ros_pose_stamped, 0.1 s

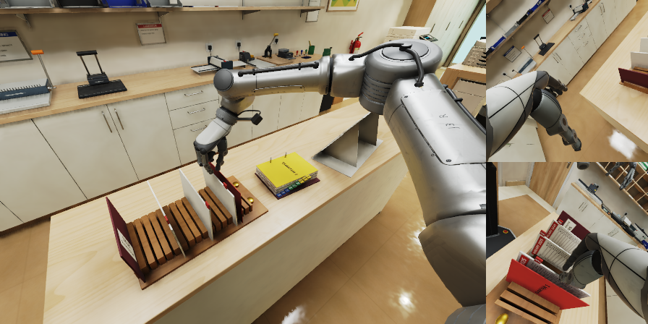R 621 -48 191, 0 0 -100, -38 93 0, 0, tips 17 39 134, 17 62 136, 7 47 80, -11 43 71. L 429 499 378, 0 0 -100, -100 -1 0, 104, tips 9 10 133, 25 -112 135, 6 -113 135, -11 -113 131. Base. Head -14 38. Camera 139 -19 588, 76 -19 -62, -24 -97 0
right_pose: {position: {x: 0.6207, y: -0.0485, z: 0.1909}, orientation: {x: -0.193, y: 0.981, z: -0.001, w: 0.000}}
right_gripper: {position: 0.0000}
right_thumb: {thumb_x: 0.0167, thumb_y: 0.0395, thumb_z: 0.1342}
right_index: {index_x: 0.0172, index_y: 0.0620, index_z: 0.1358}
right_middle: {middle_x: 0.0066, middle_y: 0.0466, middle_z: 0.0803}
right_ring: {ring_x: -0.0106, ring_y: 0.0433, ring_z: 0.0711}
left_pose: {position: {x: 0.4294, y: 0.4995, z: 0.3778}, orientation: {x: 0.709, y: -0.705, z: 0.000, w: 0.002}}
left_gripper: {position: 0.1037}
left_thumb: {thumb_x: 0.0088, thumb_y: 0.0100, thumb_z: 0.1331}
left_index: {index_x: 0.0249, index_y: -0.1124, index_z: 0.1349}
left_middle: {middle_x: 0.0065, middle_y: -0.1126, middle_z: 0.1353}
left_ring: {ring_x: -0.0113, ring_y: -0.1132, ring_z: 0.1313}
base: {forward: 0.0000, left: 0.0000, turn_left: 0.000}
head: {pan: -0.243, tilt: 0.662}

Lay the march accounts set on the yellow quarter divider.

right_pose: {position: {x: 0.6207, y: -0.0480, z: 0.1875}, orientation: {x: -0.193, y: 0.981, z: -0.001, w: 0.000}}
right_thumb: {thumb_x: 0.0171, thumb_y: 0.0400, thumb_z: 0.1342}
right_index: {index_x: 0.0172, index_y: 0.0622, index_z: 0.1358}
right_middle: {middle_x: 0.0068, middle_y: 0.0465, middle_z: 0.0794}
right_ring: {ring_x: -0.0106, ring_y: 0.0432, ring_z: 0.0707}
left_pose: {position: {x: 0.4296, y: 0.4999, z: 0.3775}, orientation: {x: 0.709, y: -0.705, z: 0.000, w: 0.002}}
base: {forward: 0.0001, left: 0.0000, turn_left: 0.000}
